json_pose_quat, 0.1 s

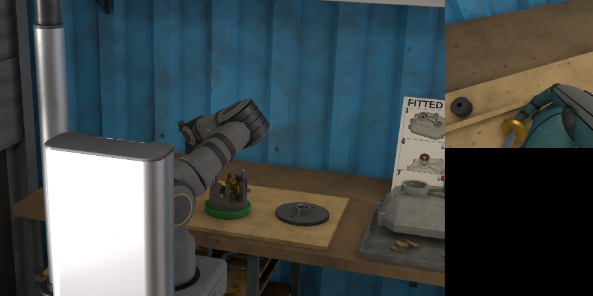R 604 162 37, 10 68 -73, 67 -58 -45, 24, tips 13 13 105, 13 64 105, 6 36 56. Base. Camera -1179 -529 760, 90 30 -31, 32 -95 2
{"arm": {"position": [0.604, 0.162, 0.037], "rotation": [0.324, -0.873, -0.321, -0.174], "gripper": 0.024, "thumb": [0.013, 0.013, 0.105], "index": [0.013, 0.064, 0.105], "middle": [0.006, 0.036, 0.056]}, "base": [0.000, 0.000, 0.000]}

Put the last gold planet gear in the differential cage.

{"arm": {"position": [0.601, 0.157, 0.068], "rotation": [0.305, -0.890, -0.303, -0.152], "gripper": 0.009, "thumb": [0.014, 0.025, 0.102], "index": [0.014, 0.053, 0.103], "middle": [0.006, 0.036, 0.053]}}
